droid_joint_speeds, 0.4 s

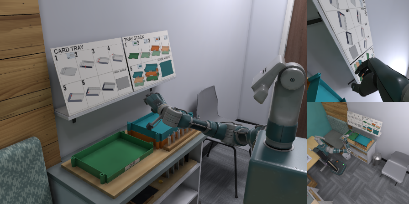R joints 48 49 -38 109 -19 -80 42, 649 -356 1053, 51 -69 -52, 66 -8 75, 27, tips 15 26 125, 21 68 125, 4 68 125, -12 69 122, -28 71 109. Torso joints 608. Base. Camera 59 750 1566, 43 -83 -36, -89 -46 0

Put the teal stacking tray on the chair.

[0.31, -0.58, 0.02, -0.77, -0.37, -0.57, 0.38, 0.72, 0.000, 0.000, 0.000, 0.000, 0.000, 0.000, 0.000, 0.000, 0.000, 0.000, 0.000, 0.000, 0.000, 0.000, 0.000, 0.003, 0.000, 0.000, 0.000]
